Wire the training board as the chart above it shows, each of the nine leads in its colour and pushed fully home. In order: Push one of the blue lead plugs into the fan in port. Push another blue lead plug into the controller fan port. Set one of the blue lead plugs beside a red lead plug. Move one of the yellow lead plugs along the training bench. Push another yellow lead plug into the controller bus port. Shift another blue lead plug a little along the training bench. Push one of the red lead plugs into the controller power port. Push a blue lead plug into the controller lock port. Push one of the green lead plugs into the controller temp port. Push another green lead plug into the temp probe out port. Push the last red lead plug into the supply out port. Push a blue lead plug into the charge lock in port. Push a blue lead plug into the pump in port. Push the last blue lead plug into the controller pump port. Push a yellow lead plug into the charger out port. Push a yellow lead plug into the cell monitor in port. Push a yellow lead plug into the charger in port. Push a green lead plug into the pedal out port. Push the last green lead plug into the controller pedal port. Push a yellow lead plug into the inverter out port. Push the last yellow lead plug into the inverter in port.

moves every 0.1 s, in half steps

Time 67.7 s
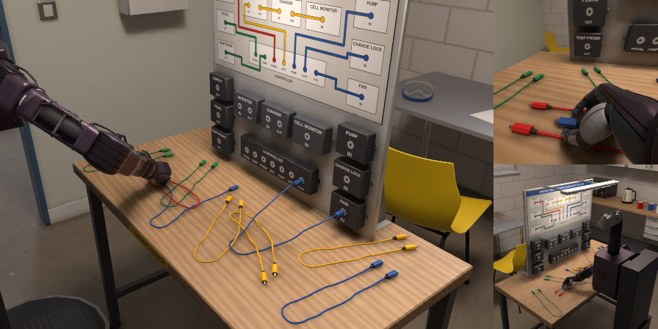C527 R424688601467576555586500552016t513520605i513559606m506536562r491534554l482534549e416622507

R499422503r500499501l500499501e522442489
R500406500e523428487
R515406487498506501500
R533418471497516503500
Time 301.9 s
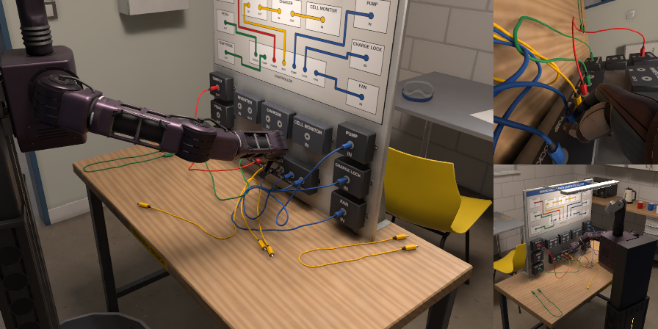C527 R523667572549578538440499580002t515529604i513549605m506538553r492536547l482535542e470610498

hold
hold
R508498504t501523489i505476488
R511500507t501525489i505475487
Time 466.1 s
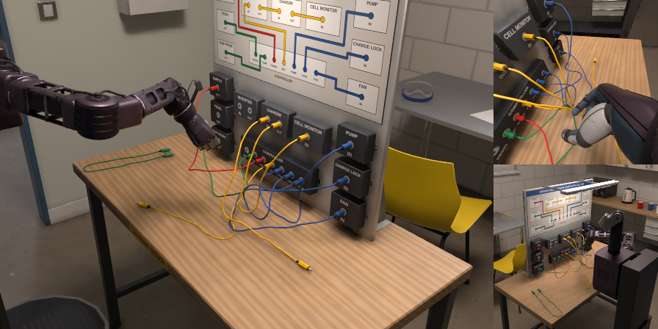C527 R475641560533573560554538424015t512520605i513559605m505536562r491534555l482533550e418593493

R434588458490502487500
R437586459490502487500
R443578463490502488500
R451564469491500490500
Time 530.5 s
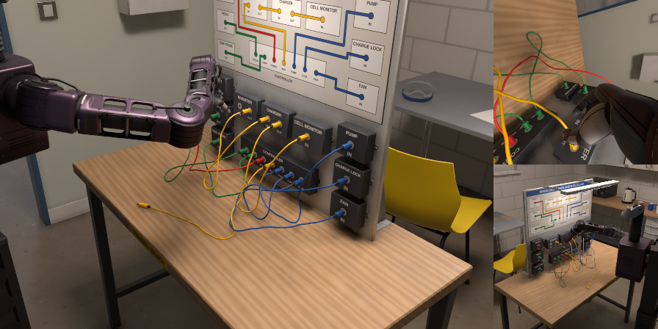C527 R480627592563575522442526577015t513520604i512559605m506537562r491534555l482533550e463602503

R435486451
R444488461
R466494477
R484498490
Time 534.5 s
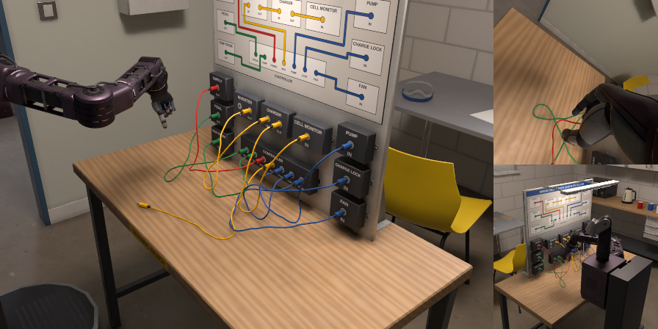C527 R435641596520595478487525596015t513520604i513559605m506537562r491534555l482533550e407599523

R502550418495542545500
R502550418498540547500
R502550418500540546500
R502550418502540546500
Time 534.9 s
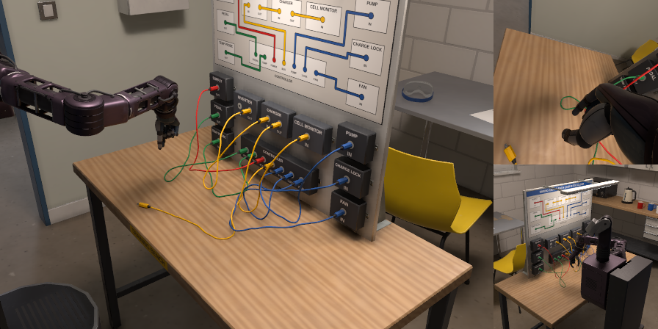C527 R434651579483596476506525597015t513520604i513559605m506537562r491534555l482533550e403600515

R500552414504542547500
R500554412508542546500
R500554414510540545500
R501556416513540542500
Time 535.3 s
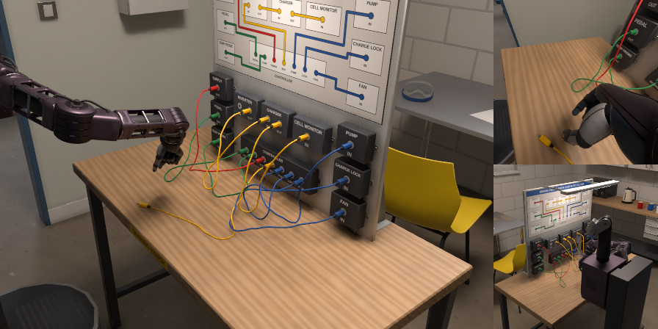C527 R434662562449586491525524594015t513520604i513559605m506537562r491534555l482533550e399603509

R500570427520536536500
R498582440527530527500
R496578468529518512500
R495566491525508499500
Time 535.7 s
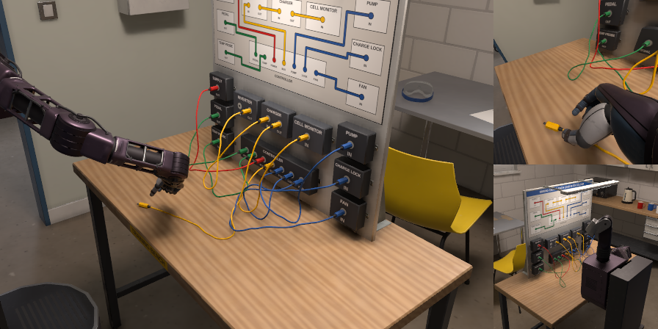C527 R433676553437576516538513591015t513520604i513559605m506537562r491534555l482533550e397611509

R495540504
R495516506505500496500
R499500503
hold
hold
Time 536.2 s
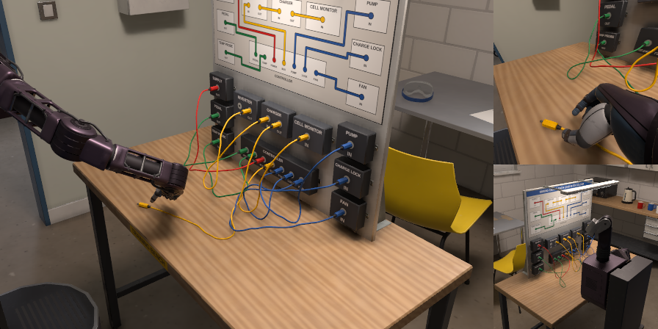C527 R433680554439576519539508592015t513520604i513559605m506537562r491534555l482533550e396615510

hold
hold
R499498503
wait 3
R482508508504498499500
R465518515508498498500
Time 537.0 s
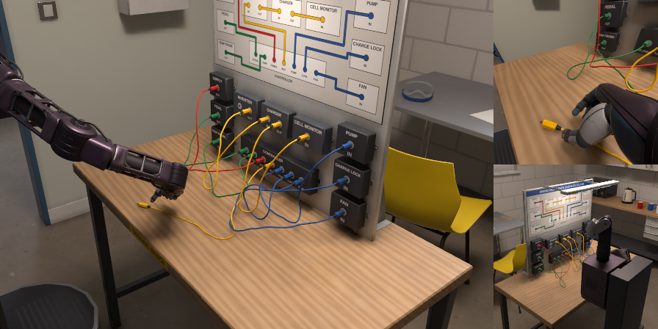C527 R432680554439577520539507592015t513520604i513559605m506537562r491534555l482533550e396615510

R452530519510498497500
R450536520510500497500
R461538516508500498500
R478534509
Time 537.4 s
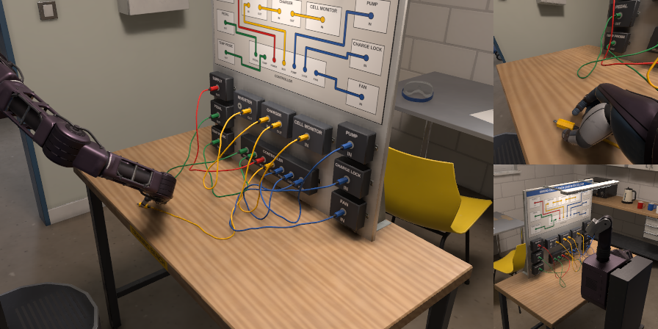C527 R424687558440576524538501593015t513520604i513559605m506537562r491534555l482533550e392617507

R491520505
hold
R498500501
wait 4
R498500501
R498502501i500499500
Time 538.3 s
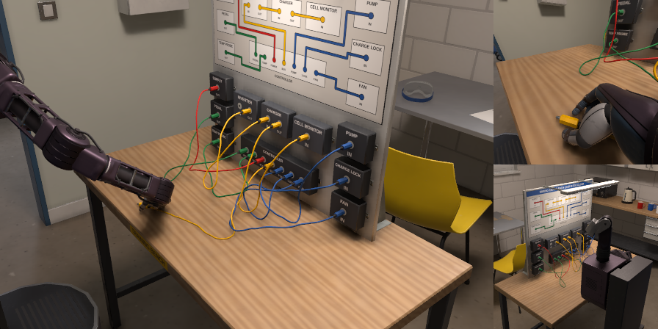C527 R423690558440576524538500592015t513520604i513559605m506537562r491534555l482533550e392619507

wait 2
Rt500504501i500494500
hold
Rt500505500i500494500
Rt499506500i500493500
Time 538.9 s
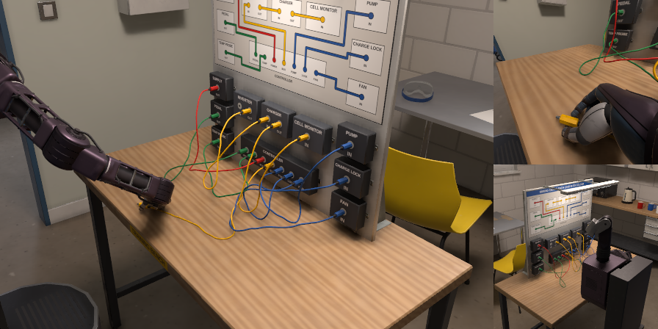C527 R423690558440576524538500592010t514523605i513554606m506537562r491534555l482533550e392619507

Rt499506500i500493500
Rt499506499i500492499
Rt500503499i501494499
Rt500511496i502488495m500500499r500500499
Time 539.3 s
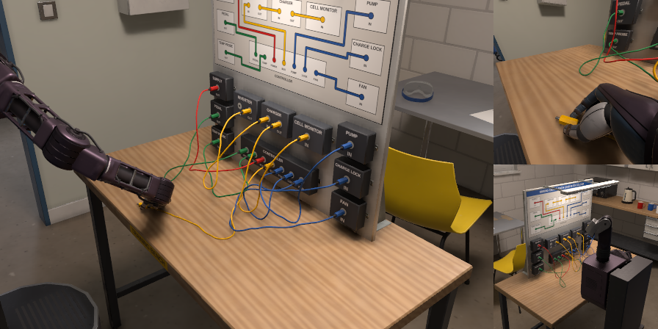C527 R423690558440576525538500592005t513527605i513551606m506537562r491534555l482533550e392619507

Rt502520492i504480491m500500497r500500497l500500498
Rt502525489i504476488l501500498
Rm500500497l501500498
Rm500500497r500500498l501500498
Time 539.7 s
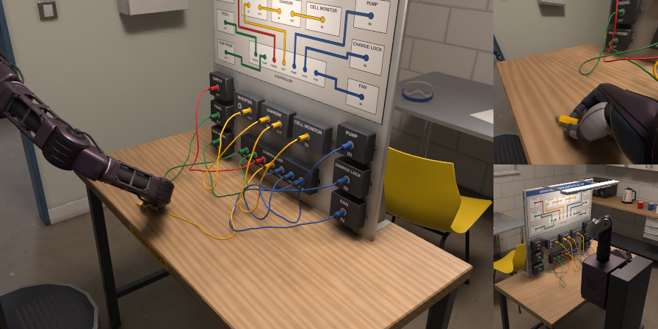C527 R423690558440576524538500593002t514528604i514549605m506537559r491534553l482533548e392619507

R499500503t502524490r500500498
R499496503i503477489m500500497r500500498l500500498
R499492503
R498484501t502521492i502480491m500500498r500500498l500500498
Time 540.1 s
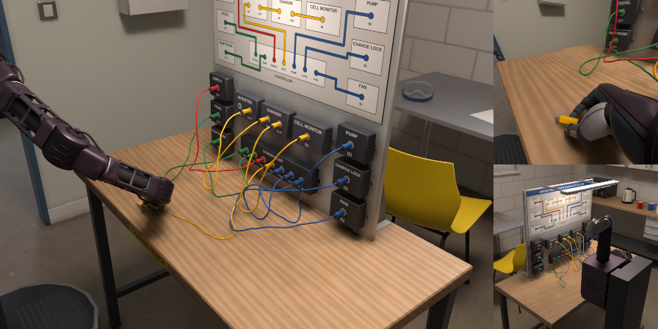C527 R423690558440576524538501593002t513528604i514549605m506537556r492534551l482533546e392618507

R498474501t503514495i502487495m500500498r500501498
R499456503494500502500t503511496i501489496m500500498r500501498l500501498
R499438504487500504500t503511497
R500418506472504511500t503513496i501488496m500501498r500501499
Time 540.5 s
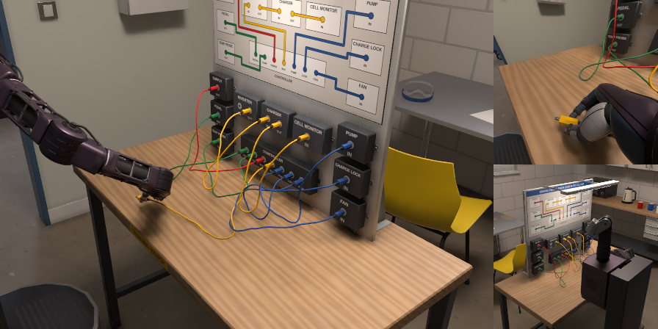C527 R423682558439576521538505592003t513527604i514549605m506537554r492534548l482534544e392612504

R500412508462510518500t503516495i502486495m500501499r500501499l500501499
R504430511456524520500t503519493i503483493
R507458515457536518500t503520492i503481492r500501499
R507476517460546514500t503522491i503478490
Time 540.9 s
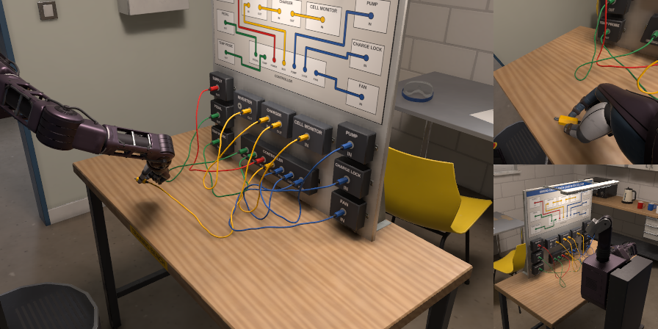C527 R423668559432573509548534581003t513528604i517549606m506538553r492536547l482535543e393603501

R512480517464552511500t504524490i501476488
R515478521469556508500
R518476524473558502500t506524490
R520470525480560498500i504477489
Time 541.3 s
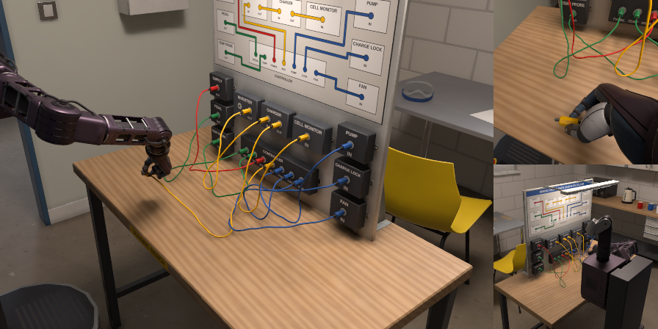C527 R426664563433572518570552549002t512528604i514549606m506538553r492536547l482535543e393599500

R522468524486562496500
R523464526492564496500
R525460528498564494500
R524456530506562492500
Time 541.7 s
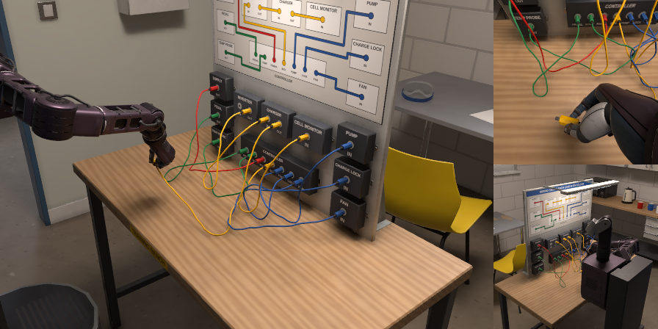C527 R432658569448576539585552512003t513528604i513549605m506538553r492536547l482535543e392596498

R525452532512562490500t505521492i504481492
R520446531518562492500t504514495i502487495
R521440533523560493500t504512496i502490496
R531436539521560493500
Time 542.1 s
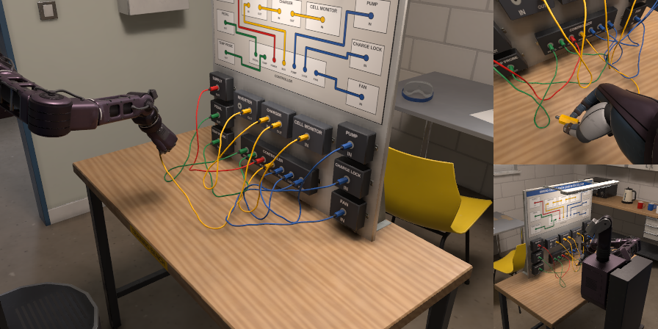C527 R437647576474573563586547482003t515528604i513549606m506538553r492536547l482535543e391593496

R546434546517560493500t502511496i502489496e522506524
R560434552509560495500e541516550
R570436556504562499500t501512496i502487495
R575438558499562498500t501514495i502484494
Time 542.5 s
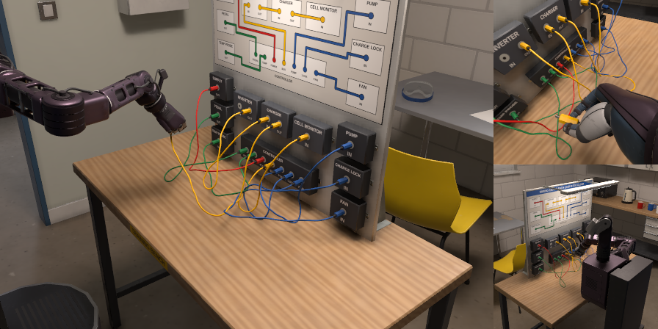C527 R450634585505568573574547452003t515528604i513550605m506538553r492536547l482535543e398596505

R573446559496560495500t502517494i503482493e561508607
R561470554483546484500t502519493i503480492e552474599
R548498546469530474500t503522491i505477490e543444591
R536516535466516471500t503523490i502476488
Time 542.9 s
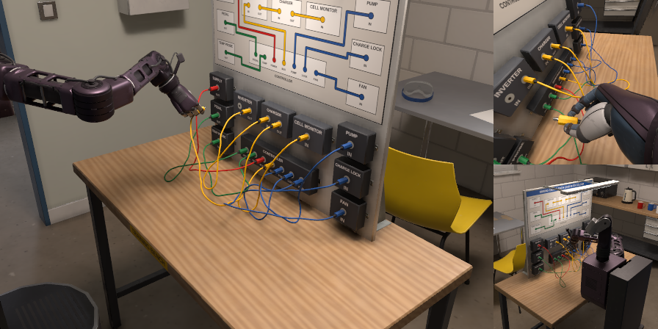C527 R463628596533572561559535427002t513529604i517549606m506538553r492536547l482535543e408593525

R526522523471506475500t505523490i501476488e521466561
R514520512481502487500i504477489
hold
R496502501497500499500t504521492i504479491
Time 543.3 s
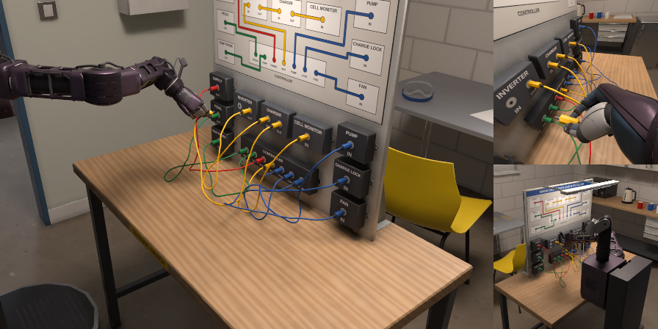C527 R468631598543576550560518422002t514529604i513549606m506538553r492536547l482535543e411589533

Rt503514495i502486495
Rt503511497i502489497
Ri502489496
Rt502511497i502488496
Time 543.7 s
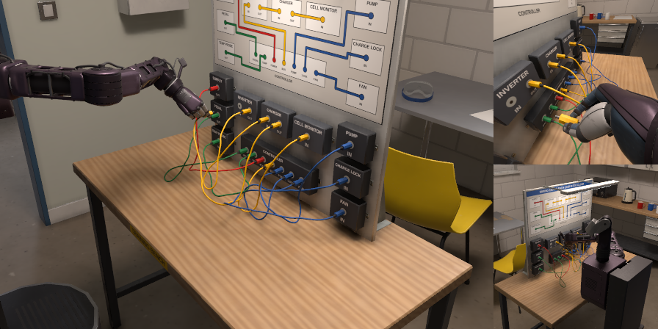C527 R468631598543576550560517422003t515528605i513550606m506538553r492536547l482535543e411589533

hold
hold
hold
hold
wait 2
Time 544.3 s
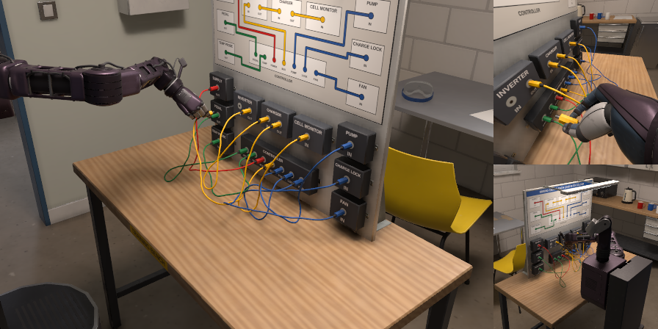C527 R468632598543576550560517422003t515528605i513549606m506538553r492536547l482535543e411589533

Rt500512496
hold
hold
hold
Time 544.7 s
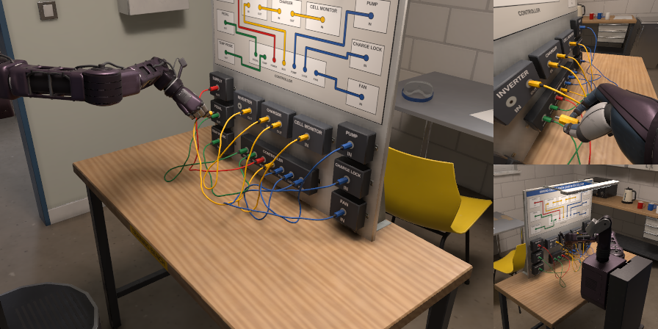C527 R468632598543576550560517422003t514528605i513550606m506538553r492536547l482535543e411589533

hold
hold
hold
hold
R523498520499500503500i502487495e506488527
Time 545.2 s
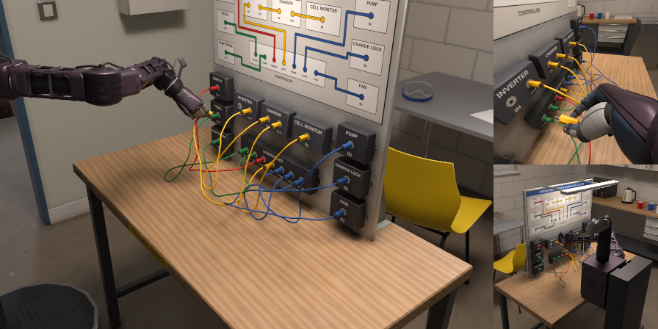C527 R468632599543576550560517422003t514528605i513550606m506538553r492536547l482535543e411589533

R549496537t502513496
R560496546497502503500t502515495i503485494
R555498543497502503500t502518494i503482493
R547496538497500503500t503520492i504480491
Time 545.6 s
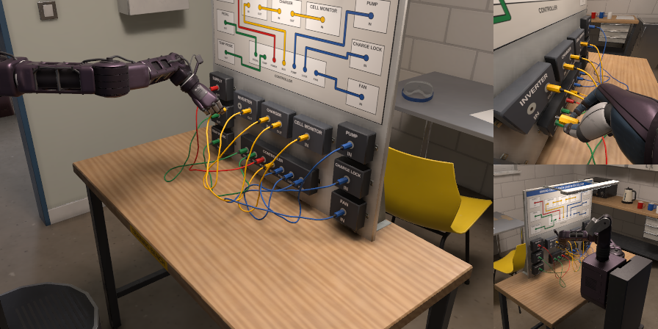C527 R479631607541578548559518421003t514528605i513549606m506538553r492536547l482535543e412588545

R541496531499500503500t503523490i505477489
R534496527499500503500t503525489i505475488
R528498523496502501500t503527487i506473486e498494553
R521498519
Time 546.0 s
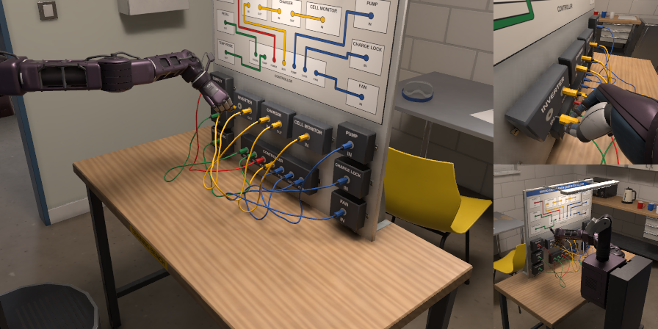C527 R486631612539579547559518421002t514529604i513549606m506538553r492536547l482535543e412588557

R512496513
R507496508500500500500t503523490i505475488
R506496505t502515494i503483493
R504498507t502512496i502486495
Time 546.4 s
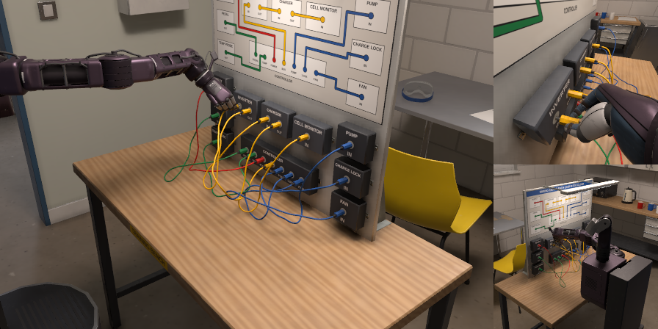C527 R488631613539580546558517421003t513528604i513549606m506538553r492536547l482535543e412588562

R503498510
R502498512t504516495i503484494
R502496514t504518493i503481492
R503498516t505521492i504478490
